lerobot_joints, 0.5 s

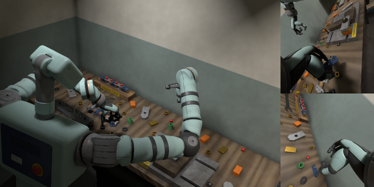R joints 67 65 -21 89 106 -101 37, 609 -306 175, 0 0 -100, 91 41 0, 19, tips 14 17 91, 14 61 92, 5 37 62. L joints 97 33 -66 125 88 -93 92, 372 -85 109, 0 -1 -100, -64 77 -1, 11, tips 14 -23 91, 15 -55 91, 5 -38 54. Torso joints 179. Base. Camera -498 -643 942, 75 37 -55, 46 -89 4
{"right_j1.pos": 67.3, "right_j2.pos": 64.8, "right_j3.pos": -20.8, "right_j4.pos": 89.1, "right_j5.pos": 105.9, "right_j6.pos": -101.1, "right_j7.pos": 36.8, "right_grip.pos": 23, "right_thumb_x.pos": 13.9, "right_thumb_y.pos": 17.5, "right_thumb_z.pos": 90.9, "right_index_x.pos": 14.0, "right_index_y.pos": 61.2, "right_index_z.pos": 91.9, "right_middle_x.pos": 5.3, "right_middle_y.pos": 36.7, "right_middle_z.pos": 62.4, "left_j1.pos": 97.4, "left_j2.pos": 33.4, "left_j3.pos": -65.7, "left_j4.pos": 125.1, "left_j5.pos": 88.4, "left_j6.pos": -93.0, "left_j7.pos": 91.7, "left_grip.pos": 14, "left_thumb_x.pos": 14.2, "left_thumb_y.pos": -22.6, "left_thumb_z.pos": 90.6, "left_index_x.pos": 14.5, "left_index_y.pos": -54.9, "left_index_z.pos": 91.2, "left_middle_x.pos": 5.2, "left_middle_y.pos": -37.5, "left_middle_z.pos": 54.4, "t1.pos": 179.0, "forward.pos": 0.0, "left.pos": 0.0, "turn_left.pos": 0.0}

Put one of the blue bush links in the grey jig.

{"right_j1.pos": 67.2, "right_j2.pos": 64.8, "right_j3.pos": -20.8, "right_j4.pos": 89.1, "right_j5.pos": 105.9, "right_j6.pos": -101.1, "right_j7.pos": 36.7, "right_grip.pos": 23, "right_thumb_x.pos": 13.9, "right_thumb_y.pos": 17.3, "right_thumb_z.pos": 90.9, "right_index_x.pos": 13.8, "right_index_y.pos": 61.7, "right_index_z.pos": 92.0, "right_middle_x.pos": 5.3, "right_middle_y.pos": 36.7, "right_middle_z.pos": 61.9, "left_j1.pos": 90.3, "left_j2.pos": 60.4, "left_j3.pos": -62.0, "left_j4.pos": 139.5, "left_j5.pos": 91.8, "left_j6.pos": -94.6, "left_j7.pos": 98.6, "left_grip.pos": 0, "left_thumb_x.pos": 14.2, "left_thumb_y.pos": -25.5, "left_thumb_z.pos": 89.3, "left_index_x.pos": 14.6, "left_index_y.pos": -51.1, "left_index_z.pos": 89.7, "left_middle_x.pos": 5.2, "left_middle_y.pos": -37.6, "left_middle_z.pos": 54.3, "t1.pos": 179.3, "forward.pos": -0.1, "left.pos": 0.0, "turn_left.pos": 0.0}
